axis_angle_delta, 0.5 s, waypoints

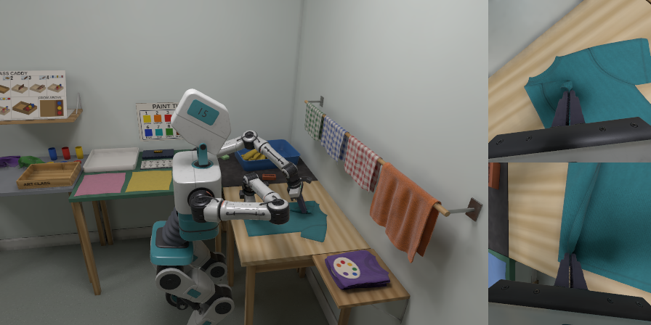R 293 58 25, 0 42 -91, 0 -91 -42, 4. L 594 -6 30, 38 -2 -93, -43 -89 -16, 4. Base. Camera -9 -1401 1024, 17 88 -44, 98 -18 2

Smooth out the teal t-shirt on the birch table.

right position: 0.0 -0.5 0.0; rotation: -1.00 -0.03 0.00 9.1; gripper: 2.2
left position: -0.3 -0.5 -0.2; rotation: -0.82 0.45 -0.35 5.8; gripper: 2.4
base: 0.0 0.0 0.0
